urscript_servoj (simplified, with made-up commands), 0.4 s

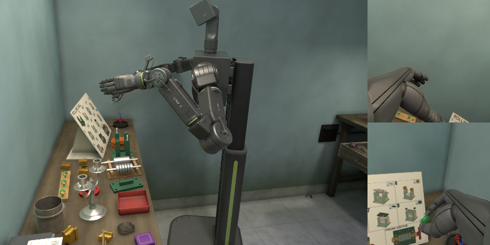R joints 65 65 -81 105 44 -34 96, 586 -239 207, 24 58 -78, 92 -38 0, 8, tips 12 25 105, 13 53 106, 5 37 57, -8 34 51, -18 34 46. L joints -19 50 54 138 71 -60 85, 420 361 443, 63 -71 -31, -75 -67 1, 81, tips 13 10 103, 18 -89 104, 3 -90 105, -11 -90 102, -24 -88 86. Torso joints 800. Base. Camera 106 1467 689, 4 -94 -33, -100 -5 5
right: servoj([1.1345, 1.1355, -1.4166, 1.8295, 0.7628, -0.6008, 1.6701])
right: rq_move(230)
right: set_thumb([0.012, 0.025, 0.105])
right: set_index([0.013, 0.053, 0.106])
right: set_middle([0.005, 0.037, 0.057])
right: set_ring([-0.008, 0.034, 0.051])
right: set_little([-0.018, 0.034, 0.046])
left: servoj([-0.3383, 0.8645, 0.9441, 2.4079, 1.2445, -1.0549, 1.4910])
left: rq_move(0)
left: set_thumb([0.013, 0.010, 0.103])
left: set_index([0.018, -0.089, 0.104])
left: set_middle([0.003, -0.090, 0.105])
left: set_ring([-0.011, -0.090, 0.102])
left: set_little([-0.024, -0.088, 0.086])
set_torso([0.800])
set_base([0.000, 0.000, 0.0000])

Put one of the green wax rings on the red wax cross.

right: servoj([1.1509, 1.1269, -1.4349, 1.7876, 0.8077, -0.6414, 1.6218])
right: rq_move(255)
right: set_thumb([0.013, 0.030, 0.103])
right: set_index([0.013, 0.046, 0.104])
set_base([0.000, 0.000, -0.0002])
